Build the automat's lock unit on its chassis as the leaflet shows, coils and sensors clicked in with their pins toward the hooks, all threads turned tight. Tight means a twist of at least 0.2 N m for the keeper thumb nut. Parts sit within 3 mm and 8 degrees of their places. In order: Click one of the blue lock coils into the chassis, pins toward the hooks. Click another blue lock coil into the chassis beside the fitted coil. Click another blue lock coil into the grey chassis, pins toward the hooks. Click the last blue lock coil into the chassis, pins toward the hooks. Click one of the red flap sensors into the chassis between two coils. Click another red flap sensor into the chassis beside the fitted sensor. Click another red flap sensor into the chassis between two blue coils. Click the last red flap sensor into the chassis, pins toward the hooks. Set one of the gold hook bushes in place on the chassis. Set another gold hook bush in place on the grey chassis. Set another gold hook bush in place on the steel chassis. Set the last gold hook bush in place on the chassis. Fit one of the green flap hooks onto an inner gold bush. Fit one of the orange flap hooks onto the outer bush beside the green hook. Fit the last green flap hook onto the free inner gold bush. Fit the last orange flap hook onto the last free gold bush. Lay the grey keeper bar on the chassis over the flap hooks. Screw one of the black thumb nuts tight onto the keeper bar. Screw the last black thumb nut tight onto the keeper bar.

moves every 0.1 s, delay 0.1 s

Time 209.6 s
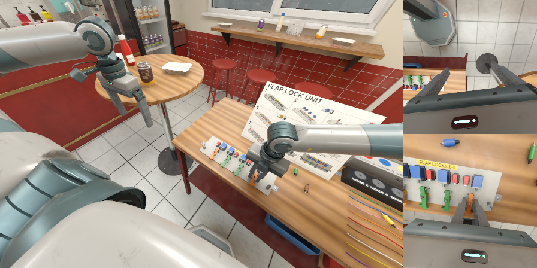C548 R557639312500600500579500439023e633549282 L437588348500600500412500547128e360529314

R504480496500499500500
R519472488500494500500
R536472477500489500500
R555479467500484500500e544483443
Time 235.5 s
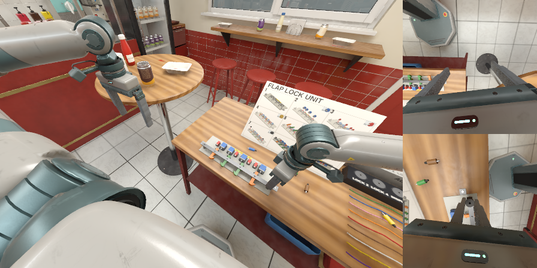C548 R570632302500600500420500440026e646550267 L437588348500600500412500547128e360529314

hold
hold
hold
R500500498500523500500
R500500498500547500500e500504500
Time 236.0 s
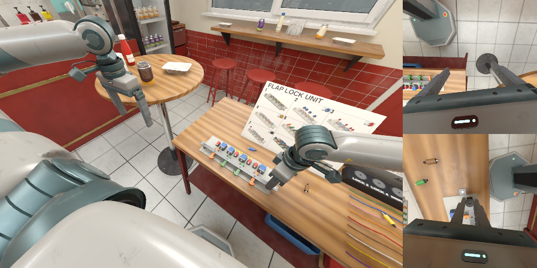C548 R570632302500600500418500443026e646551267 L437588348500600500412500547128e360529314

R500500498500567500500
R500500498500575500500
R500500498500577500500
R500500499500578500500e500508500
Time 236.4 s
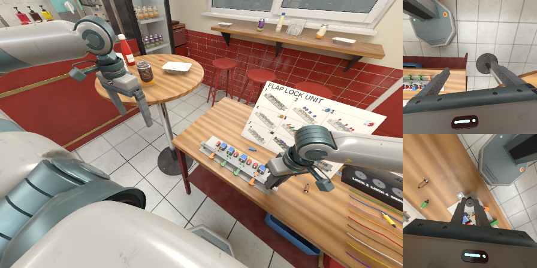C548 R570632302500600500400500504026e646553267 L437588348500600500412500547128e360529314

R500500499500578500500
R500500499500578500500
R500500499500578500500e501508499
R500501499500578500500
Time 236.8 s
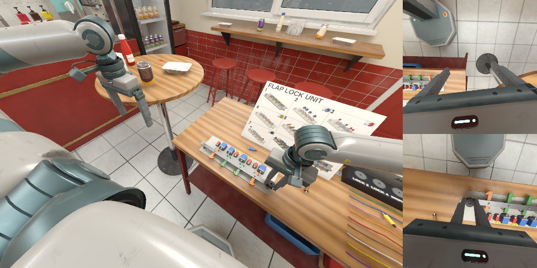C548 R569632302500600500437500578026e646556267 L437588348500600500412500547128e360529314

R500500499500578500500
R501500499500578500500e500509499
R501500499500578500500
R501500499500578500500
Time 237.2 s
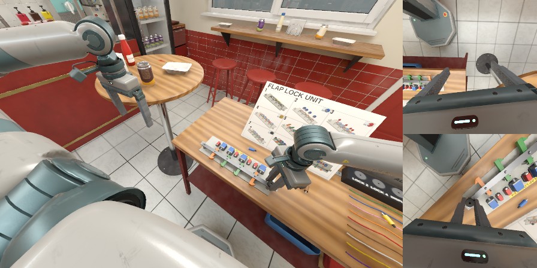C548 R569632303500600500517500599026e646559266 L437588348500600500412500547128e360529314

R501500499501578500500e501509498
R501500499501577500500
R501500499500577500500e500508499
R501500498500578500500
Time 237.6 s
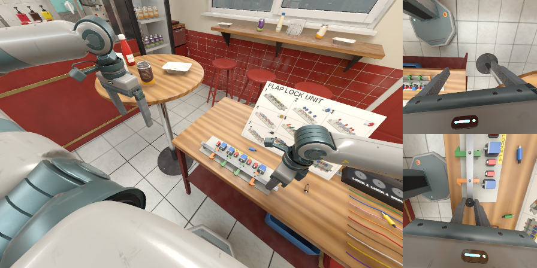C548 R569632303500600500585500553026e646561266 L437588348500600500412500547128e360529314

R501500498500578500500
R501500498501578500500e499508499
R501500498500578500500
R501500498500578500500
